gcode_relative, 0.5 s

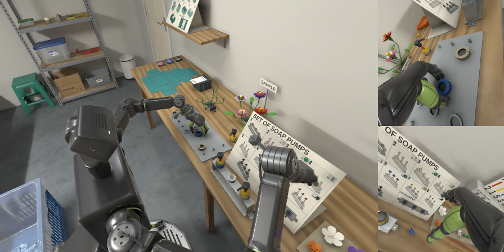R 530 -309 269, 0 0 -100, 100 0 0, 96, tips 15 -12 123, 21 106 124, 4 106 125, -13 107 122, -28 104 102. L 521 295 25, 0 -1 -100, -65 76 -1, 52, tips 15 -14 124, 24 -80 126, 6 -80 125, -10 -40 66, -22 -39 59. Base. Camera 134 -522 849, 29 71 -65, 89 -45 -9

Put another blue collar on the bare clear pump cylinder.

T2 G91 G1 X-0.1 Y0.7 Z-1.4 A0.0 B0.0 C0.0 S37.7
T2 M100 (thumb) -0.1 -6.9 -0.5
T2 M100 (index) -0.5 3.8 -0.5
T2 M100 (middle) 0.0 3.7 -0.5
